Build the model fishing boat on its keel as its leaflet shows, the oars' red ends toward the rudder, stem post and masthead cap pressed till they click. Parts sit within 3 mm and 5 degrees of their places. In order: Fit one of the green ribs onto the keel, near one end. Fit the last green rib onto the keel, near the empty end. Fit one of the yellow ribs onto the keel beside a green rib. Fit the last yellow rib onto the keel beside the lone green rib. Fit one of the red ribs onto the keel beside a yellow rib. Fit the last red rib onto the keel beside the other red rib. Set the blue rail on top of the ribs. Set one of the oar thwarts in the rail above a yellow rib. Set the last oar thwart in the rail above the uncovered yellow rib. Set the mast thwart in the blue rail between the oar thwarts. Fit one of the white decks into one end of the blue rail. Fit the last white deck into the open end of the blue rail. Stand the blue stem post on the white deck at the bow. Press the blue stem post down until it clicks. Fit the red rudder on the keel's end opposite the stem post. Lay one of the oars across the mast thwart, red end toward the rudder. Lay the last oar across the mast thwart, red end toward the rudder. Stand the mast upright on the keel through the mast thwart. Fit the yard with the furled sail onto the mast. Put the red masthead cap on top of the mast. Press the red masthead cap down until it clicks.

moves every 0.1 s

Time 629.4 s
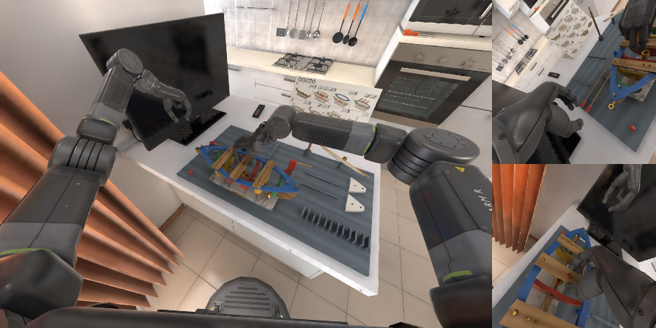C547 R498606358498600498414499551024t515527624i524566626m506567625r490542557l478541552e588553309 L436584398500600500416500446024t515473624i524434625m506433625r490459566l479461560e412561315 E503547

Rt500502500i500499500m500499500r500500501l500500501
Rt500499500i500501500m501501500
Rt500499500i500501500m500502500r500499501
Rt500498500i500502500m500502500
Rt500498500i500503500m500503500
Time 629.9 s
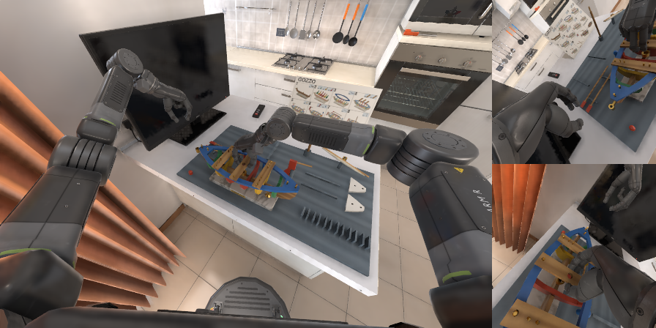C547 R498607358498600498414499551028t515525624i524568626m507569625r490541558l478541553e588553309 L436584398500600500416500446024t515473624i524434625m506433625r490459566l479461560e412561315 E503547

Rt500497500
Rt500498500i500503500r500500502l501499502
Ri500501500r500499504l501499504
Rr500500504l500500503
